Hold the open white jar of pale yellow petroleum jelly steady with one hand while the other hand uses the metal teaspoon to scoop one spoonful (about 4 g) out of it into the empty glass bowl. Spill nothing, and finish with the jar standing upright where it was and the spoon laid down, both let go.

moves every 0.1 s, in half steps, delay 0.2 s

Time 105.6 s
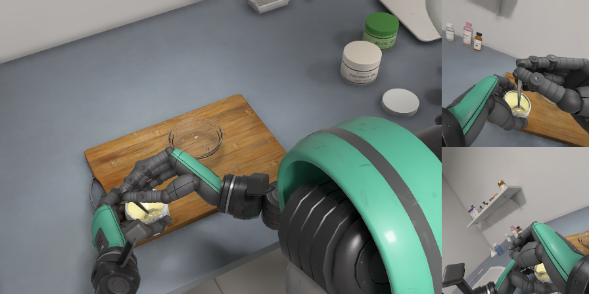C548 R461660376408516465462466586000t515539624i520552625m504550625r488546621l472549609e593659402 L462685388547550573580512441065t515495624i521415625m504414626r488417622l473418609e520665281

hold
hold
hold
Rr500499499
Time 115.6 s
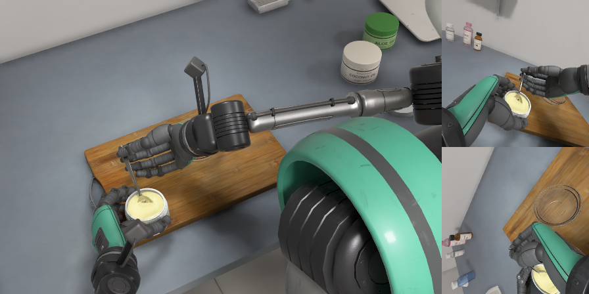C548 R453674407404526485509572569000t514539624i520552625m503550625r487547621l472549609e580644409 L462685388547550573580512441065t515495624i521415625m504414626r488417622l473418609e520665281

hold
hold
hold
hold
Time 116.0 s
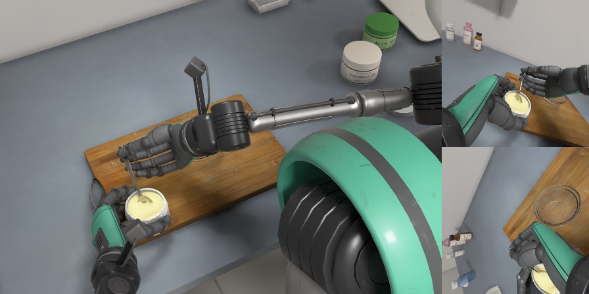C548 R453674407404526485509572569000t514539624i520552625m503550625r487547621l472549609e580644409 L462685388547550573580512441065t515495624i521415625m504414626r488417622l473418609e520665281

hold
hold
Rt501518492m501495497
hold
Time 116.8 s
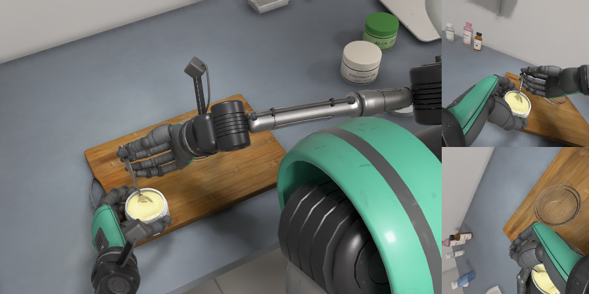C548 R453674407404526485509572569000t515539623i520552625m504550625r487547621l472549609e580644409 L462685388547550573580512441065t515495624i521415625m504414626r488417622l473418609e520665281

hold
hold
hold
hold
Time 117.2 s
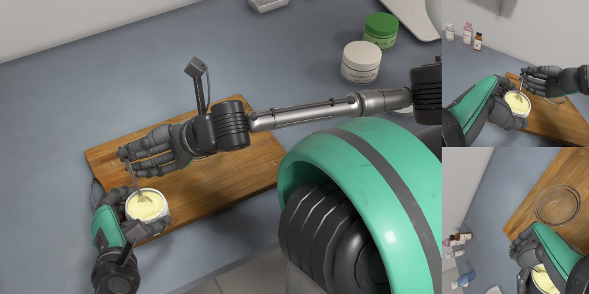C548 R453674407404526485509572569000t515539623i520552625m504550625r487547621l472549609e580644409 L462685388547550573580512441065t515495624i521415625m504414626r488417622l473418609e520665281

hold
hold
hold
hold
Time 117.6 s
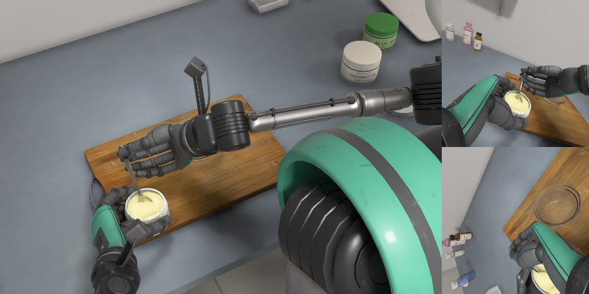C548 R453674407404526485509572569000t515539623i520552625m504550625r487547621l472549609e580644409 L462685388547550573580512441065t515495624i521415625m504414626r488417622l473418609e520665281

hold
hold
hold
hold
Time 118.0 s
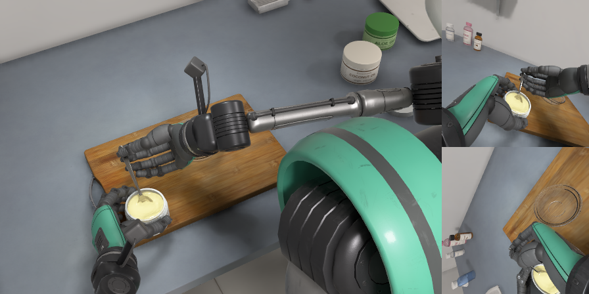C548 R453674407404526485509572569000t515539623i520552625m504550625r487547621l472549609e580644409 L462685388547550573580512441065t515495624i521415625m504414626r488417622l473418609e520665281

hold
hold
hold
hold
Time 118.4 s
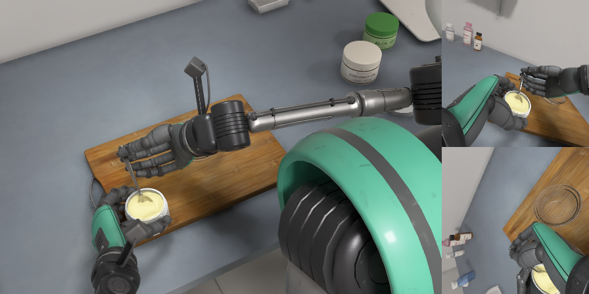C548 R453674407404526485509572569000t515539623i520552625m504550625r487547621l472549609e580644409 L462685388547550573580512441065t515495624i521415625m504414626r488417622l473418609e520665281

hold
hold
hold
hold
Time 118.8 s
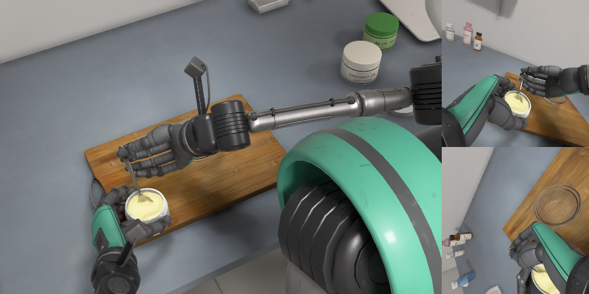C548 R453674407404526485509572569000t515539623i520552625m504550625r487547621l472549609e580644409 L462685388547550573580512441065t515495624i521415625m504414626r488417622l473418609e520665281

hold
hold
hold
hold
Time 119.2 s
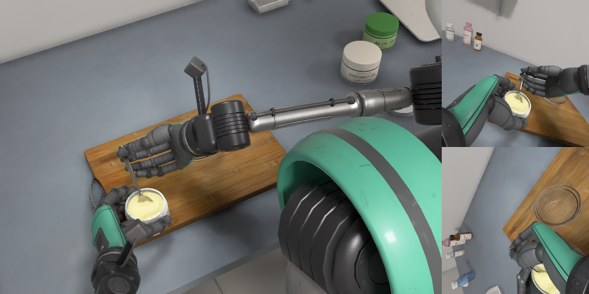C548 R453674407404526485509572569000t515539623i520552625m504550625r487547621l472549609e580644409 L462685388547550573580512441065t515495624i521415625m504414626r488417622l473418609e520665281

hold
hold
hold
hold
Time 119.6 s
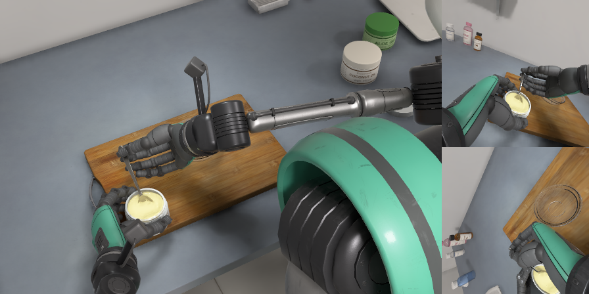C548 R453674407404526485509572569000t515539623i520552625m504550625r487547621l472549609e580644409 L462685388547550573580512441065t515495624i521415625m504414626r488417622l473418609e520665281

hold
Rt501517493r501498499
R500500500497498500500
R500502500491498497500e497490506
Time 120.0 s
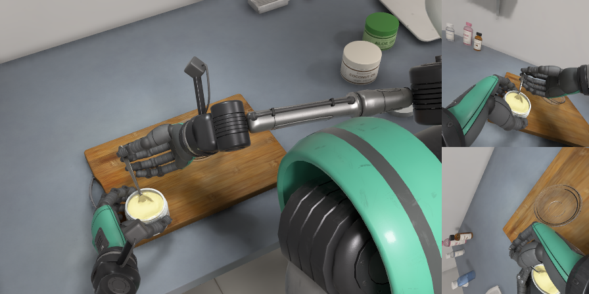C548 R453674407404526485509572569000t515539623i520552625m504550625r487547621l472549609e580644409 L462685388547550573580512441065t515495624i521415625m504414626r488417622l473418609e520665281

R500504503487500493500e493482510
R499506504483500492500e489476511
R497510506479500490500
R496506507476498490500e489476511
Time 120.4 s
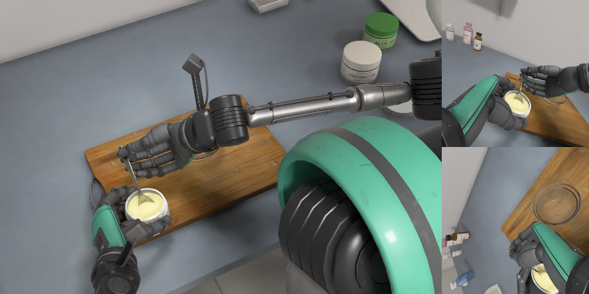C548 R453675407405527483510576564000t515539623i520552625m504550625r488547621l472549609e579642410 L462685388547550573580512441065t515495624i521415625m504414626r488417622l473418609e520665281

R496504504477496492500e490472513
R497500506480496495500
R497496506483498497500e496482510
R497494506483498500500
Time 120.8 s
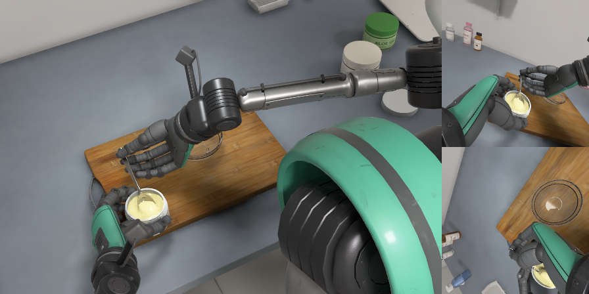C548 R452676408407530477514584552000t515539623i520552625m504550625r488547621l472549609e577638412 L462685388547550573580512441065t515495624i521415625m504414626r488417622l473418609e520665281

R496488507483498503500e502484513
R497486506485496504500e503484511
R497486506487496504500e503484511
R499490504490498502500e502490510
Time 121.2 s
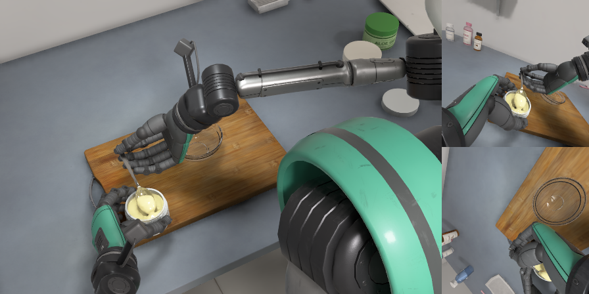C548 R451675409407526473513590542000t515539623i520552625m504550625r488547621l472549609e577635414 L462685388547550573580512441065t515495624i521415625m504414626r488417622l473418609e520665281

R499492504493498502500e500492508
Re501496504
R501498501499500501500
R501500499
